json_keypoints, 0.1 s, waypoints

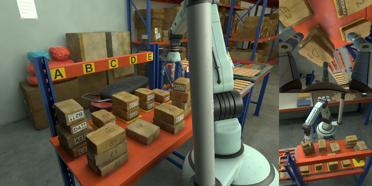R 368 -273 260, 1 0 -100, 59 -81 0, 126, tips 0 -71 147, 61 35 147, -62 35 147. Base. Camera -238 573 545, 68 -63 -37, -68 -73 -2
{"arm": {"points": [366.8, -273.2, 379.8, 324.6, -214.0, 259.7, 410.7, -331.6, 260.0], "thumb": [0.0, -71.0, 146.7], "index": [61.3, 35.3, 146.7], "middle": [-61.6, 35.5, 146.7]}, "base": [0.0, 0.0, 0.000]}

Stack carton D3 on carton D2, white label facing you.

{"arm": {"points": [312.9, -297.9, 382.9, 289.4, -228.2, 263.0, 335.5, -367.4, 262.7], "index": [61.6, 35.5, 146.7], "middle": [-61.6, 35.6, 146.7]}, "base": [0.2, 0.4, 0.000]}
